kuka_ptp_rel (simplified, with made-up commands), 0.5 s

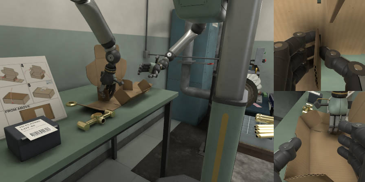R joints 33 60 -86 91 -7 50 99, 379 -132 146, 5 99 -14, 93 0 37, 57, tips 0 -38 144, 23 37 146, 0 37 147, -23 37 146. L joints 76 23 -124 95 -44 -32 68, 491 119 38, 28 0 -96, 0 100 0, 0, tips 0 6 143, 23 -11 148, 0 -8 146, -23 -5 146. Torso joints 896. Base. Camera -155 791 336, 52 -81 -28, -84 -55 2

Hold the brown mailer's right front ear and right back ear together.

R: PTP_REL {A1 1.09, A2 -7.91, A3 -1.09, A4 -13.85, A5 -2.02, A6 6.46, A7 -2.30}
R: GRIP(57.7)
L: GRIP(0.3)
